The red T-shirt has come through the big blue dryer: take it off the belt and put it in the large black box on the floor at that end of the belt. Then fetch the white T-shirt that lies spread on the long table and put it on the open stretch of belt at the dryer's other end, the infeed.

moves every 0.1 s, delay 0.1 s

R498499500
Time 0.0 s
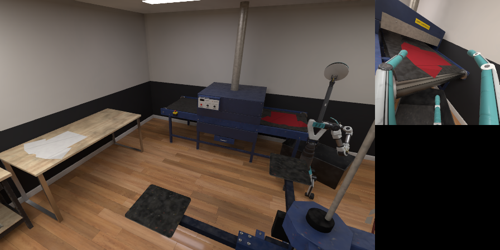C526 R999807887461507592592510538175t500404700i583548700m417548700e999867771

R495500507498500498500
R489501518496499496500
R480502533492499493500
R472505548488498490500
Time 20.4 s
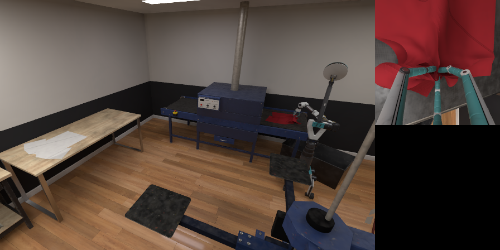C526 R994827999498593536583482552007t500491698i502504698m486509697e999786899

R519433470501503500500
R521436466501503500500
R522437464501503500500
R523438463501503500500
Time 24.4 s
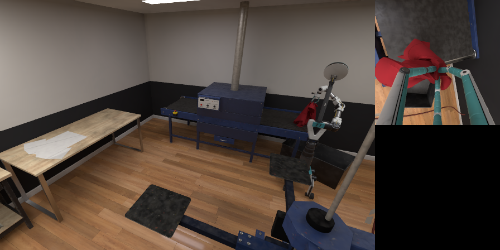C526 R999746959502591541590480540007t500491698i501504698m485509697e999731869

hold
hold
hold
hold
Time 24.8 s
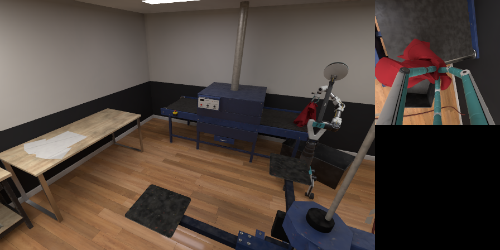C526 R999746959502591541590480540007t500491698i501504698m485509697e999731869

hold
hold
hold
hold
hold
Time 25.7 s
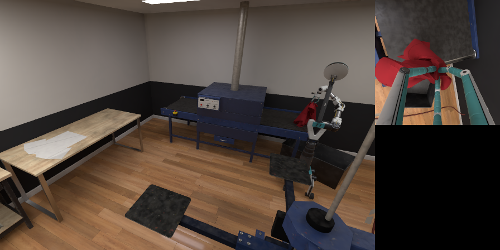C526 R999746959502591541590480540007t500491698i501504698m485509697e999731869

hold
hold
hold
hold
hold
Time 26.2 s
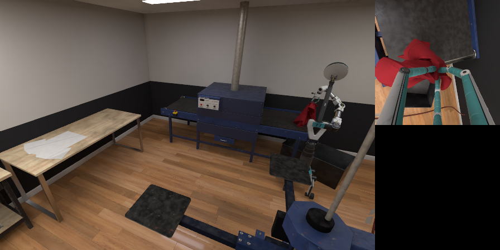C526 R999746959502591541590480540007t500491698i501504698m485509697e999731869

hold
R510500493e510499492
R522502485500501500500e521500483
R540504475500502500500e535504472
R552506468499503501500e542509466
R560507464499504501500e544507458
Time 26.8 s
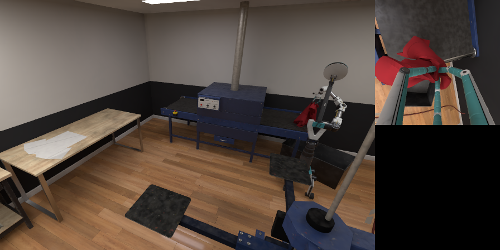C526 R999747957503591541590480539007t500491698i501504698m485509697e999731865

R562508462e543509456
R562507461499503500500
R562507461499503500500
R562508462499504500500
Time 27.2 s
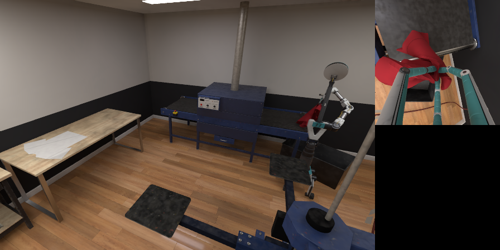C526 R999750946504591540591481536007t500491698i501504698m485509697e999734851

R562508463499504500500
R562508462499504500500
R562509462499504500500
R561513463499504500500
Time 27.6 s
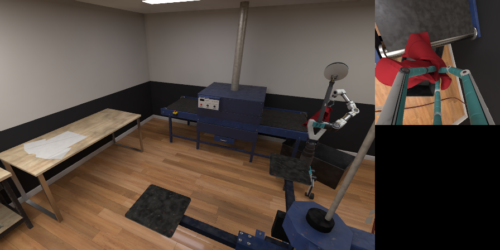C526 R999753932505592540593481532007t500491698i501504698m486509697e999740838

R560519464499504500500e522522458
R556527466499504500500
R551536468498504500500
R543547472
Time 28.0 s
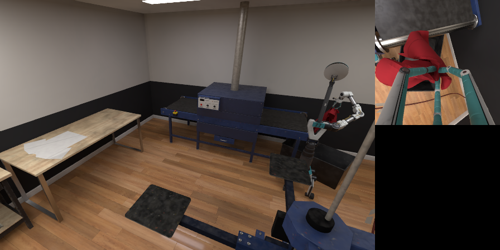C526 R999759921506592539594482528007t500491698i501504698m486509697e999747824

R535556478499503499500
R525564484499504499500
R515568489499504500500
R505571494499504500500e509533472
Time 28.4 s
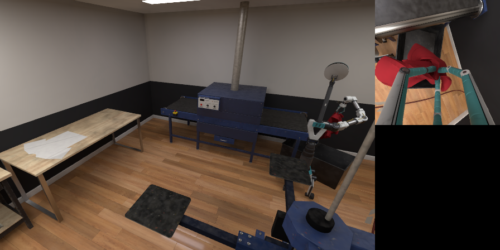C526 R999776913508592537595482525007t500491698i501504698m486509697e999758812

R499572498e507531477
R494572500500503500500
R492573502500503501500
R492573503500504501500
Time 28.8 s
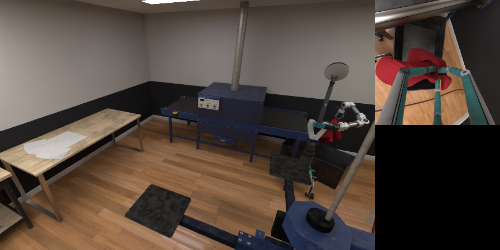C526 R999797912510593536596482521007t500491698i501504698m486509697e999768805

R492573502499504501500
R492573502499504500500
R492573502
R492573502500503500500
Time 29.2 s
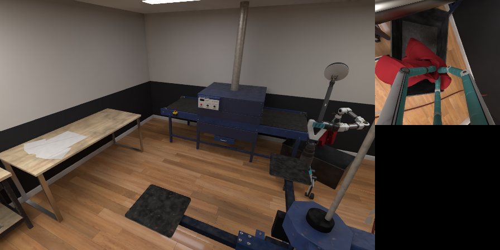C526 R999824913511593535597482517007t500491698i501504698m486509697e999776802

R492573503500503500500e501518497
R492573503500504500500e500517503
R492573503500504500500e500517506
R492573503500504500500e500519508
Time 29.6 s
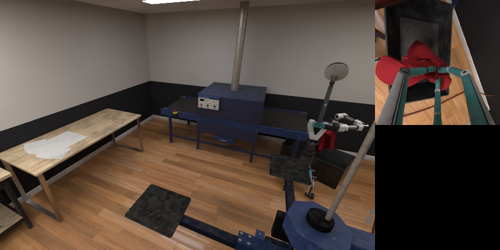C526 R999849914512593533598483513007t500491698i501504698m486509697e999782802

R492573503500503500500e500520510
R492573503500503500500
R492573503500503500500
R493572503500504500500
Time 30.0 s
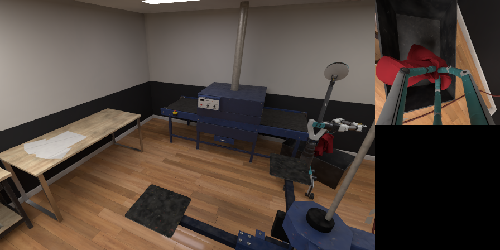C526 R999873915513594532598483510007t500491698i502504698m486509697e999788806

R493572504500504500500
R493572504500504500500
R492573504500503500500e493529525
R492573503500503500500e492530526
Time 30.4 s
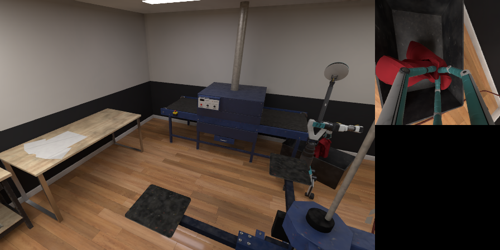C526 R999894916514594531598483506007t500491698i502504698m486509697e999796813

R493573504500503500500e490531526
R493573503500504500500e487535528
R493573504500504500500e484537528
R493573503500503500500
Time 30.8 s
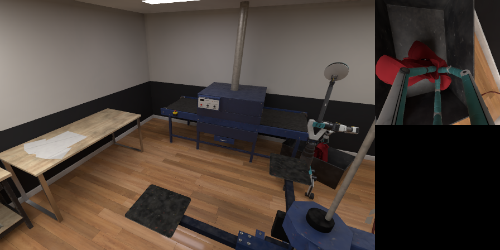C526 R999921918515594530599484502007t500491698i502504698m486509697e999806822

R493573504500503500500
R493573504500503500500
R492572504500504500500
R492572504500504499500
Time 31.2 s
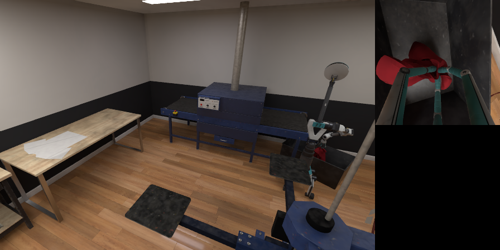C526 R999946919516595529599484498007t500491698i502504698m486509697e999819831

R493572504500504499500
R493573504500503499500
R493571503500503500500
R494562503500503500500
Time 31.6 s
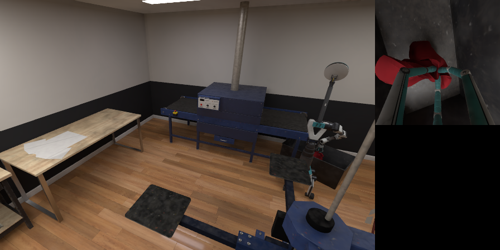C526 R999970921517595527599484494007t500491698i502504698m486509697e999835840

R495550502
R497531501501502499500
hold
hold
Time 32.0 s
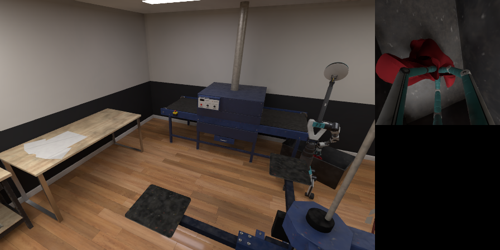C526 R999988922517595526599485492007t500491698i502504698m486509697e999850846

R499499499
hold
hold
hold
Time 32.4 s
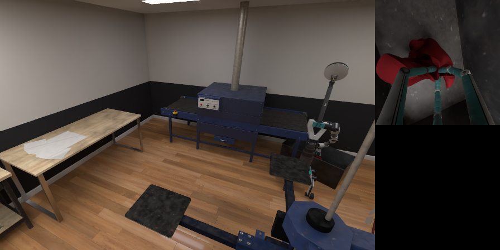C526 R999990921518595527598484491007t500491698i502504698m486509697e999851847

R499496499t500517494i478484489m516490494
Rt500494503i500497501m498500503
R499494499t500454508i546523509m461522508
R498493499t500427505i569537504m435538503
R498491499t500436498i570540496m443533497
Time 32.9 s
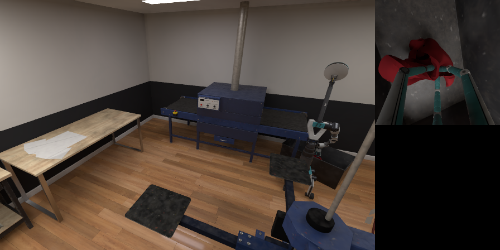C526 R999990922518595527598484491014t500486700i504503700m483510700e999851847

R498488500t500461493m470517494
R499481500m491505497
R499473500500499500500
R499462499
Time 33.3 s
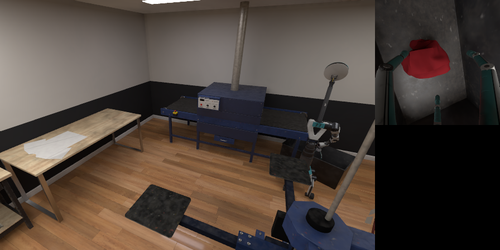C526 R999987922518595527598484491175t500405700i582547700m417548700e999848846

R499452498
R499441498
R499432498499499500500
R499426499e539452483
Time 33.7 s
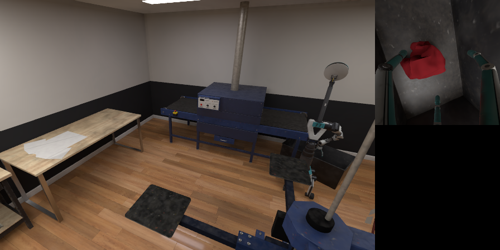C526 R999973922518594528598484492175t500403699i583548700m417548700e999837843

R499423499e535452483
R499423499499499501500
R499423499
R499423499
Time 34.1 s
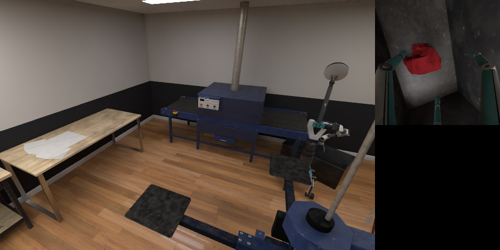C526 R999953922518594528598484493175t500403699i583548700m416548700e999821837

R498423499499499500500
R499423500
R499423500499499500500
R499423500499499500500
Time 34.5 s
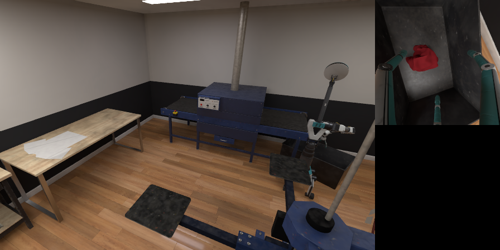C526 R999925921517595527599484494175t500403699i583548700m416548700e999809830

R499423499499499500500e510466484
R499423499499499500500e509466485
R499423499
R499423500499499501500
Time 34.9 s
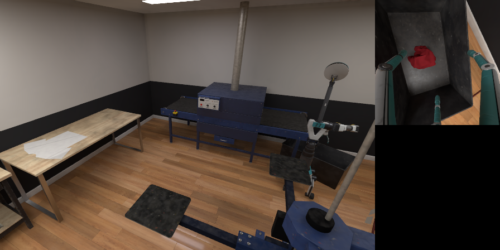C526 R999901921517595527599484495175t500403699i583548700m416548700e999798824

R499423500
R498423500499499500500
R498423499499499500500
R497424498e501473494
